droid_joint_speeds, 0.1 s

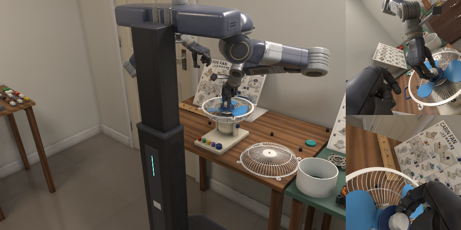R joints 41 73 -124 128 22 -53 61, 304 -27 189, 0 0 -100, 64 77 0, 24, tips 14 26 125, 25 65 126, 6 65 126, -10 40 66, -21 39 59. L joints 74 51 -71 109 104 -90 -57, 362 164 316, 1 -29 -96, -4 96 -29, 25, tips 16 -19 107, 16 -75 108, 7 -43 74, -10 -40 66, -21 -39 59. Torso joints 713. Base. Camera -843 -822 811, 63 64 -44, 69 -72 -6

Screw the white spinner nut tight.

[0.00, 0.00, 0.00, 0.00, 0.00, 0.00, 0.00, 0.90, 0.009, 0.111, -0.043, -0.006, -0.049, -0.014, 0.000, -0.049, -0.022, 0.001, 0.002, -0.026, 0.004, -0.003, -0.019, 0.00, 0.00, 0.00, 0.00, 0.00, 0.00, 0.00, 0.74, 0.000, 0.000, 0.000, 0.000, 0.000, 0.000, 0.000, 0.000, 0.000, 0.000, 0.000, 0.000, 0.000, 0.000, 0.000, 0.000, 0.000, 0.000, 0.00]
